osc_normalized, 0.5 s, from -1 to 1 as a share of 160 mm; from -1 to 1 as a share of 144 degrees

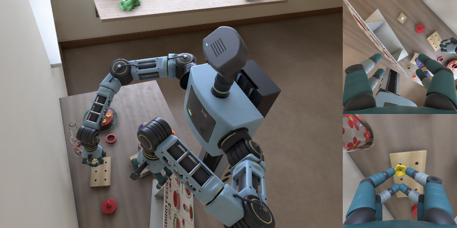R 535 -133 62, 1 0 -100, -93 36 -1, 18, tips 18 -16 130, 19 18 131, -19 5 127, -19 -6 127. L 381 169 409, 0 0 -100, 52 -86 0, 72, tips 19 44 131, 19 -44 131, -19 -44 131, -19 44 131. Base. Camera 539 503 1162, -32 -55 -77, -91 40 10

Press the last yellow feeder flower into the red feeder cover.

[-0.407, -0.497, 0.101, 0.000, -0.001, -0.179, 0.93, 0.000, 0.000, 0.000, 0.000, 0.000, 0.000, 0.000, 0.000, 0.000, 0.000, 0.000, 0.000, -0.001, -0.003, 0.001, 0.000, 0.000, 0.000, -0.28, 0.000, 0.000, 0.000, 0.000, 0.000, 0.000, 0.000, 0.000, 0.000, 0.000, 0.000, 0.000, 0.000, 0.000, 0.000]
